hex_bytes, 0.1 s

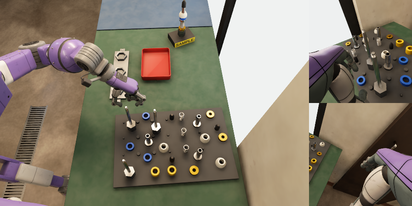R -193 424 20, 0 100 0, 99 0 -17, 96, tips 15 -12 123, 21 106 124, 4 106 125, -13 107 122. L -119 697 401, 0 95 -30, -100 0 1, 28, tips 16 -17 107, 16 -77 107, 6 -43 74, -10 -40 66. Base. Camera 806, -3 86 51, 100 4 0

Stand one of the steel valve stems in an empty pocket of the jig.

8008008008008008000008008008008008008008008008008008008007B280486880E8357E1B51800800800800800800800800800800800800800800800
